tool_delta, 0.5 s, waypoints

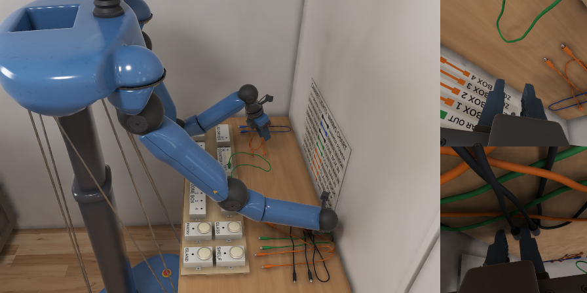R 350 1039 927, 6 77 64, -100 0 10, 19. L 188 868 1244, 36 93 13, -52 8 85, 25. Base. Camera 1059, 0 60 80, 100 -1 0

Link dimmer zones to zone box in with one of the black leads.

R500500504499500499481 L500500500 B500500500
